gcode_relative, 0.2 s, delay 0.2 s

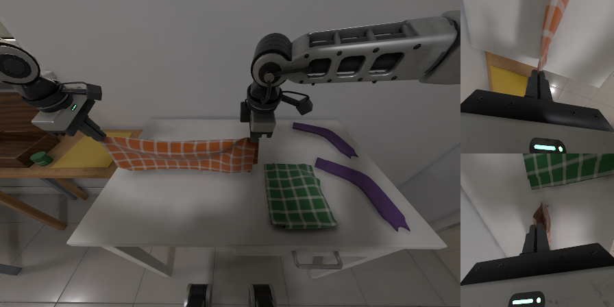R 460 -68 322, 27 0 -96, -96 1 -27, 3. L 464 371 323, 27 0 -96, -96 1 -27, 2. Base. Head 0 45. Camera 122 0 593, 71 0 -71, 0 -100 0

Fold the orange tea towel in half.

T1 G91 G1 X-26.2 Y-0.4 Z-34.5 A0.0 B-1.6 C0.0 S5.0
T2 G91 G1 X-26.4 Y0.6 Z-34.1 A0.1 B-1.5 C0.0 S1.0
